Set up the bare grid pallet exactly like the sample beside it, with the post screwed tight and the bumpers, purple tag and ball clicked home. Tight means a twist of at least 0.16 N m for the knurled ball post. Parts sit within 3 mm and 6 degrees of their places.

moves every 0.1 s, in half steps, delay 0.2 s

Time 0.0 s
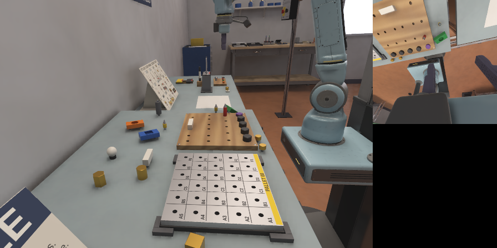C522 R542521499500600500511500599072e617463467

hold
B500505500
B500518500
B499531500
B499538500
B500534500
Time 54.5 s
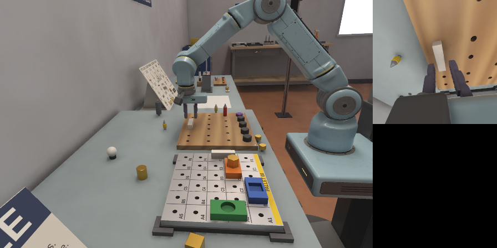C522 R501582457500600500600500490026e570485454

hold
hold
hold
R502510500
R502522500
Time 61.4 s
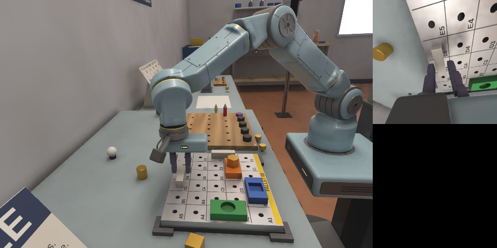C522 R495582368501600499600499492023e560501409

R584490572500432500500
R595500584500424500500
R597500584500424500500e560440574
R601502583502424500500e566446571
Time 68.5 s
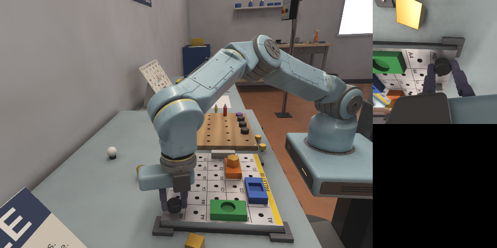C522 R498586341500600500401500484028e550520403

hold
hold
R500508500
R500514500
R500518500
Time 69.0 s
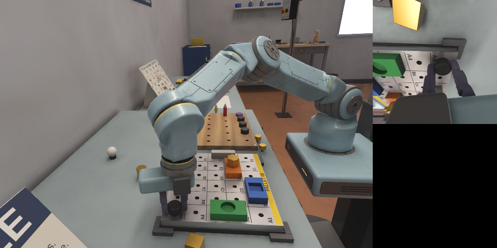C522 R498588340500600500401500484028e549521403

R500524500e492514503
Re491516504
hold
R500516500
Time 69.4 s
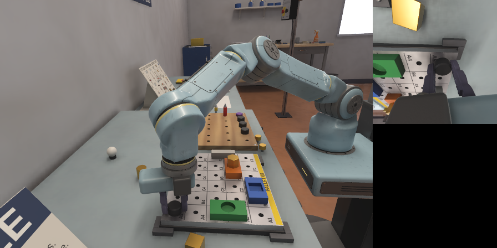C522 R498588340499600500401499484028e549521403

R500508500
R500500500
R500494500
hold
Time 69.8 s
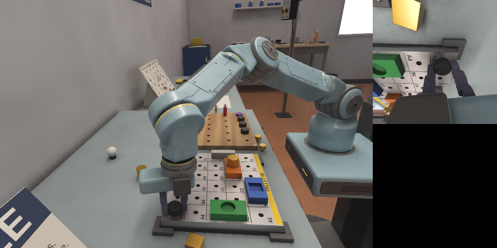C522 R498588340500600500401500484028e549521403

hold
R500496500
R500500500500500500510
R500500500500500500507
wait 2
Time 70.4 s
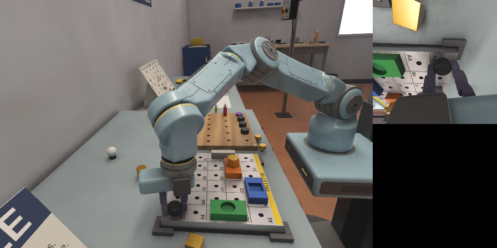C522 R498588340500600500401500484031e549521403

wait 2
R500500500
R502496502
R502480502
R503464504
R511446516500506500500
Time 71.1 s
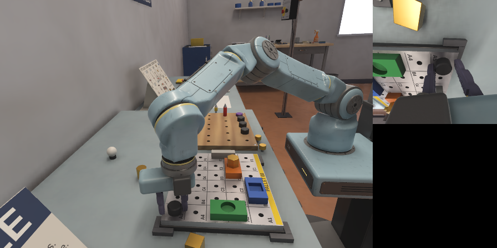C522 R498588341500600500401500484035e549521403

R523440535500514500503
R537456556500524500500
R548484573500530500500
R554498586500536500500e528432584
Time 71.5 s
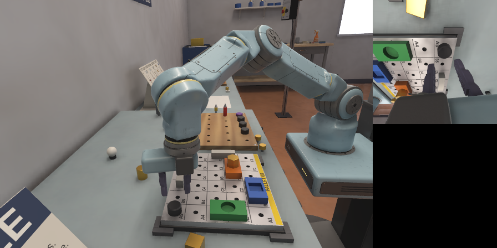C522 R501577345500600500401500489037e552512408

R562498596500540500500e536430587
R565500602500542498500e547430581
R568500604500544498500e556432573
R566500604502542500500e561438566
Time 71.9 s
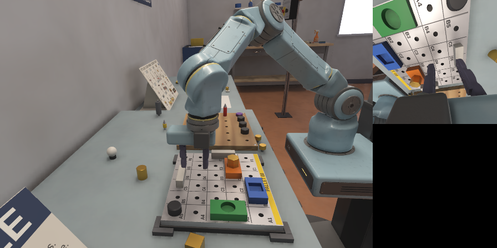C522 R512575363499600500401499516038e559496426

R563500602502542500500
R563500602500542498500
R564500604500542498500
R563500602500542500500
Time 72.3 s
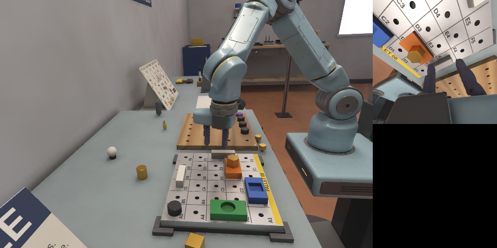C522 R527575386499600500412499547038e572482441

R563500602500542500500
R564500606500544500500
R564502606500544498500
R556514594500538498500
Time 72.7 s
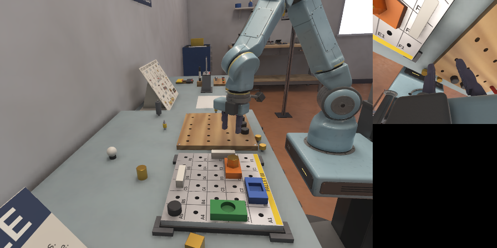C522 R541575409499600500432500573038e591471449

R545532579502532500500
R532536553502522500500
R515530526
R503518508
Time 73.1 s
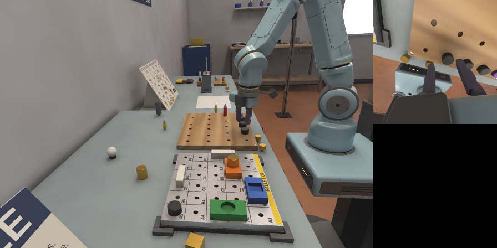C522 R553578430500600500457500590038e604466451

R500508500500500500500
hold
hold
hold
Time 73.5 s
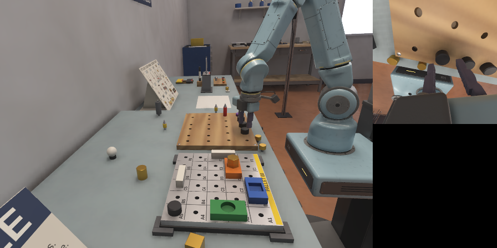C522 R556583433500600500460500592038e602467453

hold
R498510498
R498522498
R498528500
R498528502
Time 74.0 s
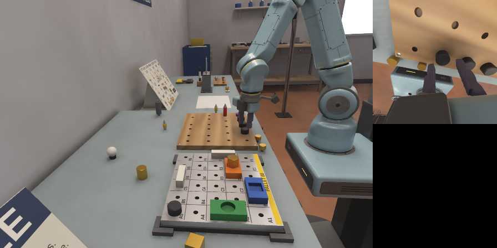C522 R555584433500600500460500592038e601467453

R499520504
R499510504e490506510
hold
hold
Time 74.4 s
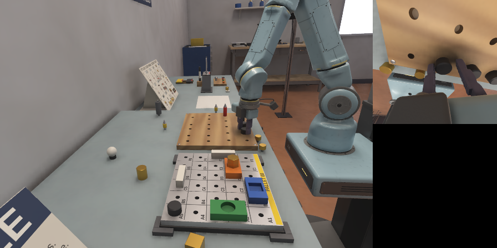C522 R555589434500600500460500592038e596470454

hold
R500500500500500500483
hold
hold
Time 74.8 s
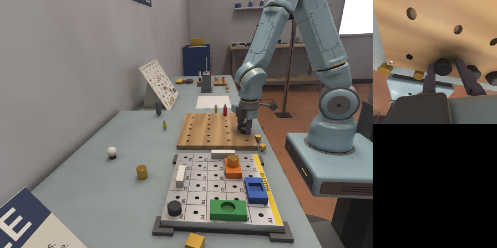C522 R555590434500600500460500592038e595470455

hold
hold
hold
R500500500500500500490
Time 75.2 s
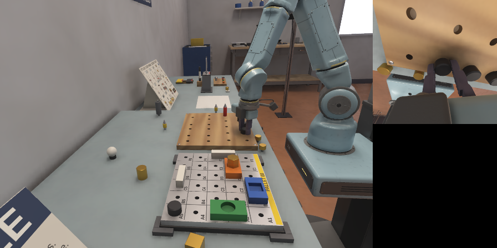C522 R555590434500600500460500592028e595470455

hold
hold
hold
hold
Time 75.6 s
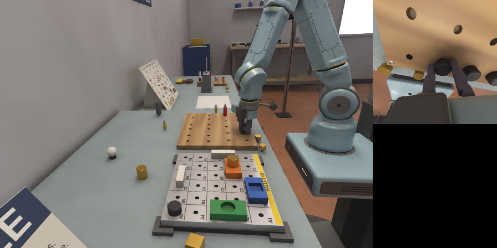C522 R555590434500600500460500592028e595470455

R500482500
R499462494
R497440472500498500500
R492432445500496500500
R486446411500492500500
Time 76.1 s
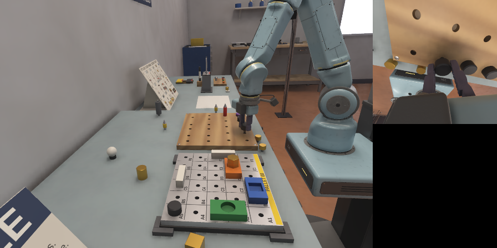C522 R555584433500600500460500592028e599468454

R483470385500490498500
R479490376500490498500
R481496373500490500500
R481500373498490500500
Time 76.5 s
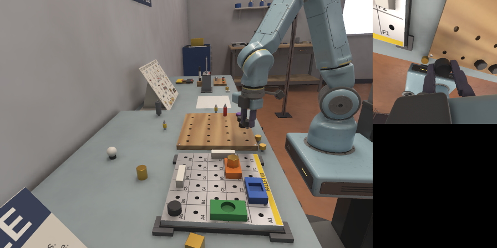C522 R552574412500600501455500589028e602466447

R481500375498490500500
R481500373500490500500e433536447
R481500373500490500500
R481500371498490500500
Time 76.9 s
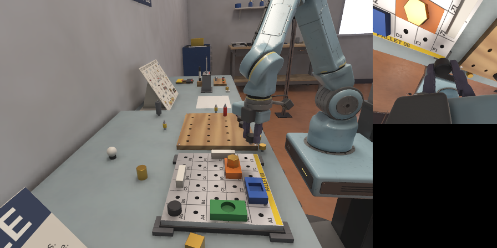C522 R548574384500600500448500585028e588472437

R481500373498490502500
R481502371500490502500
R482506379500490500500
R485520395498492500500
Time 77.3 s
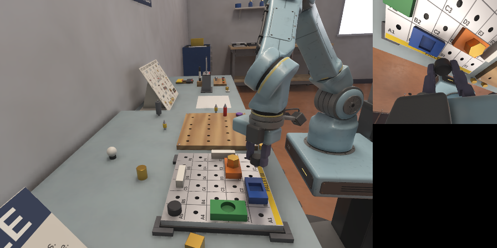C522 R544574355500600501441500581028e576481422

R487536415498494500500
R491536451498496500500
R497528482e483522487
hold
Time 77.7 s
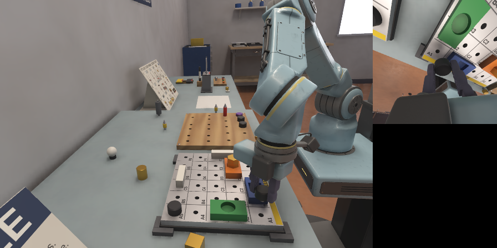C522 R541579334500600501437500578028e569493405

R498504502
hold
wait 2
R500508500
R500516502502500500500
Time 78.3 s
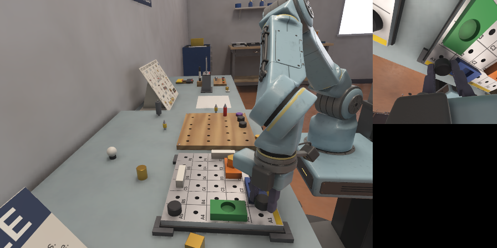C522 R541582333500600500437500577028e567496403

R500516502
R500510500
R500508500
R500510500
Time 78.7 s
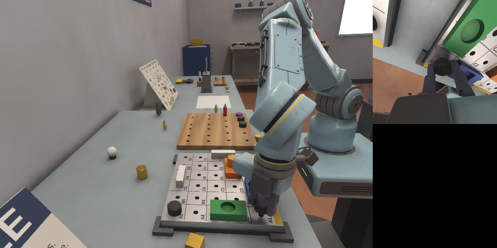C522 R541585333500600501437500577028e566497402

R500510500
R500510500
R500510500
R500508500
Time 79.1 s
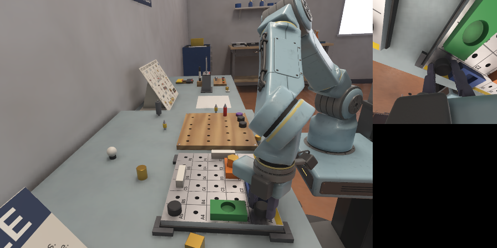C522 R541587333500600501437500577028e566498402

R500506500
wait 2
R500508500
R500514500
R500520500
R500524500
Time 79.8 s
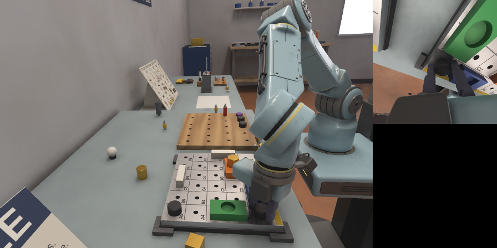C522 R541588333500600501437499577028e565499401

hold
hold
R500516500
R500508500
R500502500
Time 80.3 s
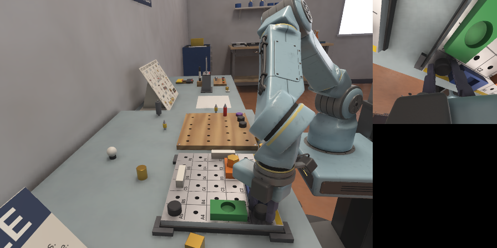C522 R541588333500600501437499577028e565499401

R500496500
R500494500
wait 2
R500496500
R500498500500500498510
R500500500500500498507
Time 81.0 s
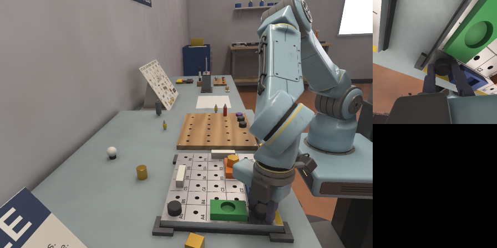C522 R541588333500600500437500577028e565499401

hold
hold
hold
hold
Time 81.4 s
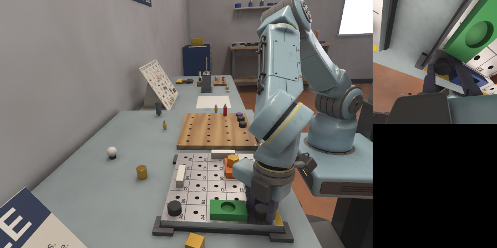C522 R541588333501600500437500577035e565499401

R500500500
R502496500
R502480500
R502462502
R502446522500506500500
R505440548500514500503
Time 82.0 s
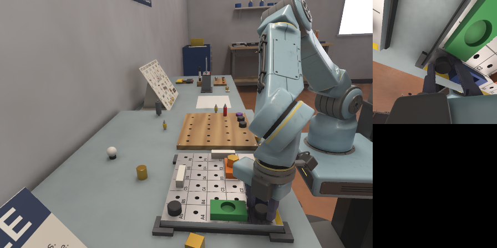C522 R541586333501600500437500577035e566498402

R511458583500522500500e529444568
R514484611500530500500e531444582
R513498628500534500500e539444582
R516500631500534500500e547448579
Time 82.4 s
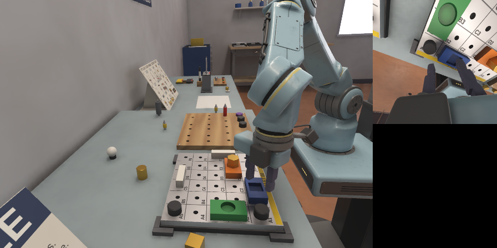C522 R542575343500600500444500583038e571488411

R515500629502534500500e552454572
R515500625502534500500e554460563
R515500629500534500500e558462561
R516500631500534500500
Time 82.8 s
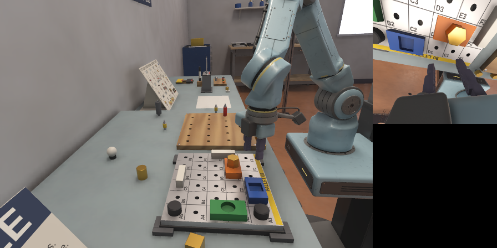C522 R545575371500600500468500595038e581477428

R513500630502534500500
R513500630502534500500
R515500627500534500500
R515500627500534500500
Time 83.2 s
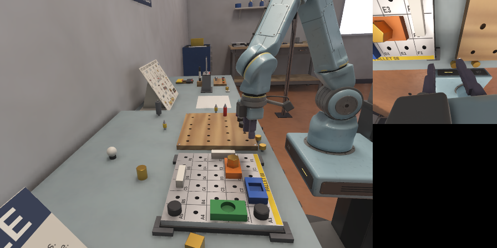C522 R548575400500600500494500600038e595469440

R514500632500534500500
R513506628500532500500
R511522608502528500500
R509536586502522498500
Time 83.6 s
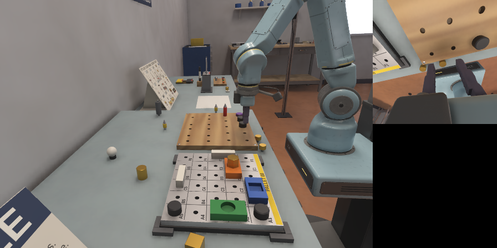C522 R551575429500600500520500598038e606465447

R505534550500514498500
R503526518
R500514502
hold
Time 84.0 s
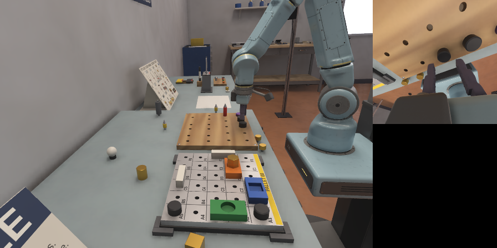C522 R553581448501600499537500593038e605466453

hold
hold
hold
R500510500502500502500
R500522500e482508511
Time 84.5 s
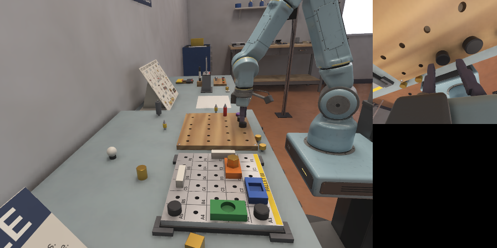C522 R553583448501600500537500593038e603467454

R502528500
R502528502
R500520502
R501512504
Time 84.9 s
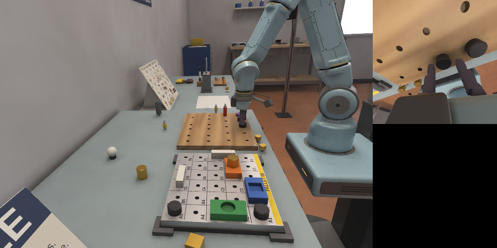C522 R553587448500600500537500593038e600468455

R503504504
hold
hold
R500500500500500500483
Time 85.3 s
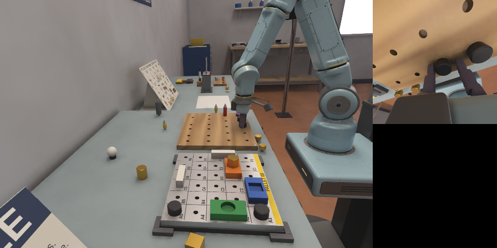C522 R554590449500600500537500593038e597469456

hold
hold
hold
hold
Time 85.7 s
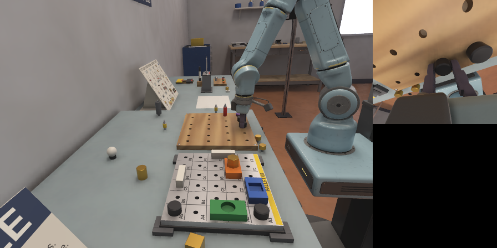C522 R554590449500600500537500593029e597469456

hold
R500500500500500500490
hold
hold
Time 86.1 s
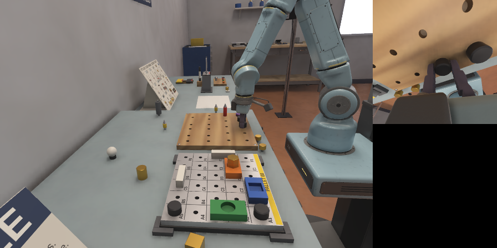C522 R554590449500600500537500593028e597469456

hold
hold
R500484500
R498466498
R487446484500494500500
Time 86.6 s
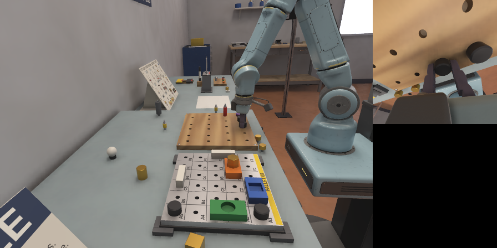C522 R554589449500600500537500593028e597469456

R470436467500486500500
R449444442500476500500
R432464425500470498500
R419484413500466498500
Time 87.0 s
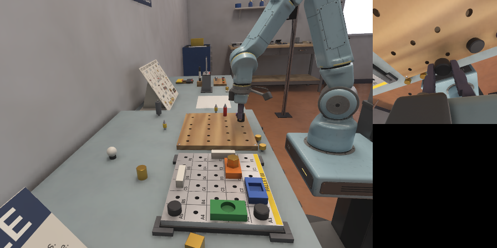C522 R549577444499600501530499595028e605466453

R421496415498466500500
R419500413498464502500
R419500413500466502500
R421500415500466500500
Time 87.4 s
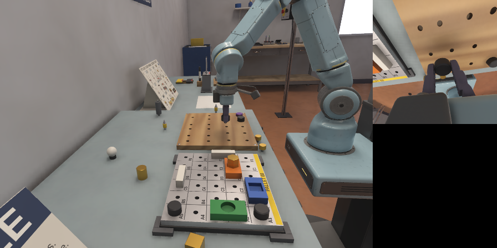C522 R532574425500600500504500600028e593470451

R419502413500464500500
R420504415498466500500e422554474
R424506418498468500500e425556469
R435522431500472502500e433556465
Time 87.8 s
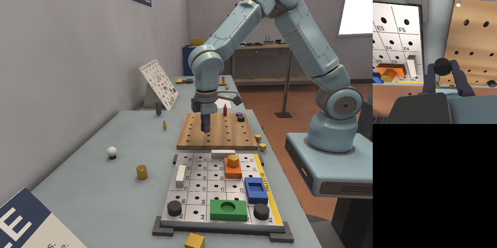C522 R515574406500600501477499597028e576480446

R452538448500478502500e448552469
R472536470
R490524492500496500500
R500510500
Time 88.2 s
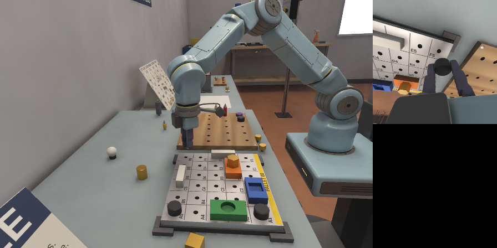C522 R502580392500600500459500591028e561492439

hold
hold
hold
hold
R498508502
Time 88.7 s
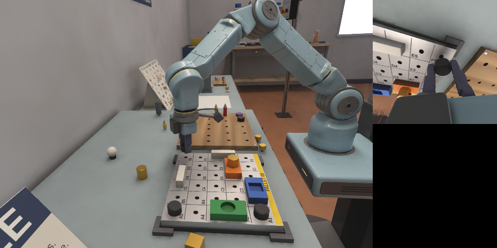C522 R501582391500600500459500591028e559494437

R498514502498500500500
R500514500
R500510500
R500510500
R500510500
